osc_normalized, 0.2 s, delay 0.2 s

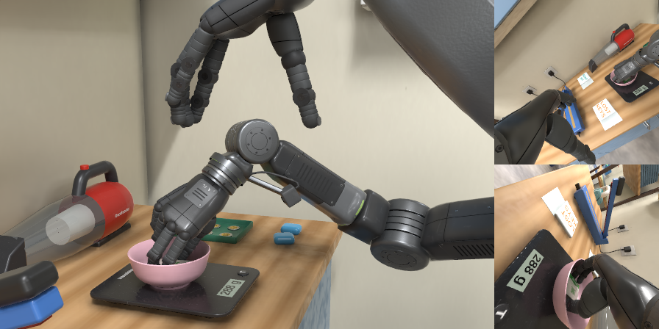R 697 -171 49, 49 -8 -87, 17 99 0, 37, tips 15 17 125, 23 70 126, 6 68 125, -10 42 56, -22 41 51. L 503 41 304, 0 0 -100, -100 0 0, 96, tips 15 12 123, 21 -106 124, 4 -106 125, -13 -107 122, -28 -104 102. Camera 345 530 361, 31 -93 -20, -95 -31 -1

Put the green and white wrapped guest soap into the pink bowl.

[-0.024, -0.011, 0.228, 0.000, 0.000, 0.000, -0.09, 0.000, -0.015, 0.000, 0.000, 0.046, 0.000, 0.000, 0.049, 0.000, 0.001, -0.005, 0.023, -0.003, -0.003, 0.016, -0.002, 0.001, 0.001, 0.000, 0.000, 0.000, -1.00, 0.000, 0.000, 0.000, 0.000, 0.000, 0.000, 0.000, 0.000, 0.000, 0.000, 0.000, 0.000, 0.000, 0.000, 0.000]
